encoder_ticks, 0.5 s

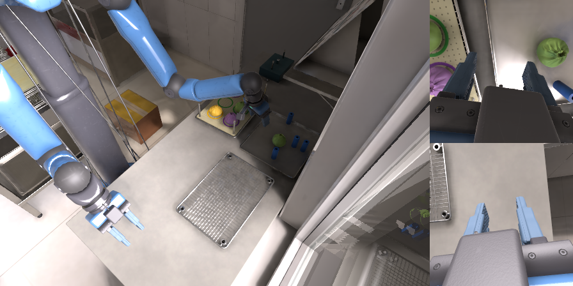R joints 7 -2 131 4 -94 -5, 500 -248 146, 57 1 -82, 0 -100 -1, 42. L joints 13 21 95 -16 -105 53, 561 386 89, 12 30 -95, 94 -33 1, 68. Torso joints 736. Base. Camera 821 -302 848, -35 50 -79, 82 57 -1
2123,2027,3541,2094,973,1996,42,2192,2287,3127,1864,858,2646,68,736,0,0,2048

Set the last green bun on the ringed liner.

2124,2025,3544,2095,972,1996,42,2158,2457,2840,1853,968,2698,68,736,0,0,2048
